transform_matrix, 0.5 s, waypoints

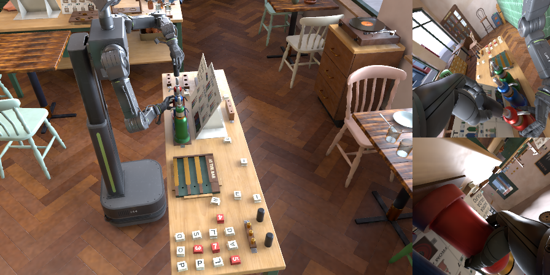R 380 -2 112, 100 -8 0, 8 100 0, 65, tips 13 1 105, 17 78 105, 3 79 105, -11 79 102, -23 79 90. L 378 0 366, 0 0 -100, -34 94 0, 25, tips 12 -19 104, 19 -57 105, 5 -57 105, -8 -36 47, -18 -35 43. Base. Camera 238 -1673 1312, 14 74 -66, 98 -19 -1
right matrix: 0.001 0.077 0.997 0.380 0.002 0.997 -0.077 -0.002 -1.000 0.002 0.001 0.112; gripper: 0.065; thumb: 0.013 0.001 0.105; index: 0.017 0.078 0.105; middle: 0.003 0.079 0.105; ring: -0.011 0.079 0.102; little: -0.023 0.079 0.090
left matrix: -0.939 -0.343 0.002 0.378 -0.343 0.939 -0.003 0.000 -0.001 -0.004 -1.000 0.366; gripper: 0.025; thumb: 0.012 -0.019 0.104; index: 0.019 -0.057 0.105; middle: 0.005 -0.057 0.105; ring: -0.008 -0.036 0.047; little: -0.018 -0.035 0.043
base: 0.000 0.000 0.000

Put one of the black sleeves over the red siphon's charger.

right matrix: 0.001 0.076 0.997 0.380 0.005 0.997 -0.076 -0.003 -1.000 0.005 0.000 0.111; gripper: 0.050; thumb: 0.014 0.025 0.104; index: 0.017 0.065 0.105; middle: 0.003 0.072 0.105; ring: -0.011 0.075 0.102; little: -0.023 0.077 0.091
left matrix: -0.939 -0.343 -0.007 0.378 -0.343 0.939 -0.008 -0.002 0.009 -0.005 -1.000 0.355; gripper: 0.010; thumb: 0.014 -0.037 0.099; index: 0.018 -0.048 0.103; middle: 0.005 -0.049 0.103; ring: -0.009 -0.036 0.047; little: -0.018 -0.034 0.043
